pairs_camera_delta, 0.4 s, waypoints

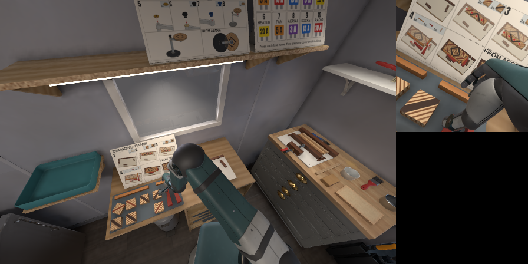R -222 348 865, -34 73 59, -36 -68 64, 42, tips 15 7 124, 15 86 125, 6 44 74. Base. Camera 942, 0 -71 -70

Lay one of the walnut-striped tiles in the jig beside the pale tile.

position x=-46 y=+38 z=-11 rotation rx=-5.3 ry=-1.1 rz=+2.1 grip=+1 thumb thumb_x=+0 thumb_y=+0 thumb_z=+0 index index_x=+0 index_y=+1 index_z=+0 middle middle_x=+0 middle_y=+0 middle_z=-1 | base forward=+0 left=+0 turn_left=+0.0
